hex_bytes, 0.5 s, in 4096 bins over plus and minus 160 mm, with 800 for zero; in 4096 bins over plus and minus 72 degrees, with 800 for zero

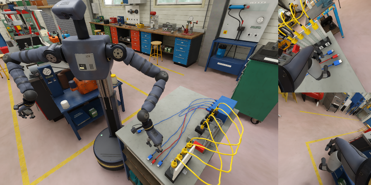R -858 686 658, 3 99 -11, -99 4 10, 17, tips 17 25 106, 17 69 108, 6 43 74, -10 40 66, -21 40 59. L 57 742 427, -6 99 -8, -75 1 66, 17, tips 17 -25 106, 18 -69 108, 6 -43 75, -10 -40 66, -21 -39 60. Base. Camera 807, -3 59 81, 100 4 0

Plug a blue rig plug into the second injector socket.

800800800800800800D388008008008008008008008008008008008008008008008B682C9747E97FB8A5D46800800800800800800800800800800800800800800800800800800
